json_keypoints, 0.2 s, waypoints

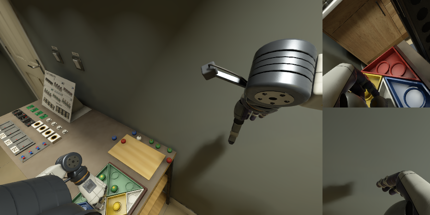R 469 5 467, 0 0 -100, 100 -9 0, 96, tips 15 -12 123, 21 106 124, 4 106 125, -13 107 122, -28 104 102. L 173 386 61, 0 0 -100, 4 100 0, 12, tips 15 -28 124, 15 -67 125, 7 -45 63, -10 -43 56, -22 -42 51. Base. Camera 124 44 750, 67 40 -62, 51 -86 0
{"right": {"points": [469.2, 4.8, 587.3, 411.2, 9.9, 467.4, 526.7, -0.2, 467.2], "thumb": [14.9, -12.0, 123.1], "index": [21.1, 105.6, 124.2], "middle": [3.9, 106.3, 125.3], "ring": [-12.5, 106.7, 121.6], "little": [-28.1, 104.4, 102.2]}, "left": {"points": [173.4, 386.4, 181.4, 173.7, 402.6, 61.4, 172.5, 370.1, 61.4], "thumb": [15.2, -28.3, 123.9], "index": [14.8, -66.6, 124.7], "middle": [6.8, -44.9, 62.7], "ring": [-10.5, -43.0, 56.0], "little": [-21.9, -41.7, 50.9]}, "base": [0.0, 0.0, 0.000]}

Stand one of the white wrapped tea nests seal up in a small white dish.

{"right": {"points": [469.5, 5.3, 586.4, 411.3, 9.4, 466.6, 526.9, 0.8, 466.2]}, "left": {"points": [174.3, 386.9, 164.4, 174.3, 396.9, 44.4, 173.6, 376.9, 44.4], "thumb": [17.2, -49.3, 117.9], "index": [17.8, -46.6, 118.7], "middle": [6.8, -45.0, 62.4], "ring": [-10.7, -43.3, 55.8], "little": [-21.4, -41.7, 50.8]}, "base": [-0.5, 0.1, 0.000]}
